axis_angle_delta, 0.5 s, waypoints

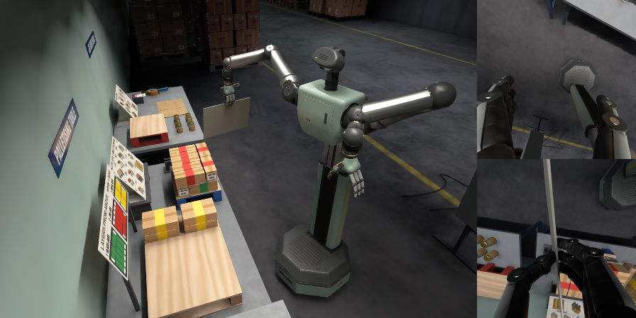R 179 -775 509, -1 -8 -100, 10 99 -8, 0, tips 0 -8 144, 23 7 146, 0 7 146, -23 7 146. L 331 353 551, 0 0 -100, 0 -100 0, 126, tips 0 76 145, 23 -74 147, 0 -74 147, -23 -74 147. Base. Camera 1267 941 1364, -47 -69 -55, -82 58 -3

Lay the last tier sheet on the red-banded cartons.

right position: 3.5 5.5 1.5; rotation: -0.53 -0.03 0.85 20.7; thumb: 0.0 2.2 -1.3; index: 0.0 -1.4 -0.6; middle: 0.0 -1.3 -0.6; ring: 0.0 -1.3 -0.6
left position: 0.0 0.0 0.0
base: 0.0 0.0 0.0
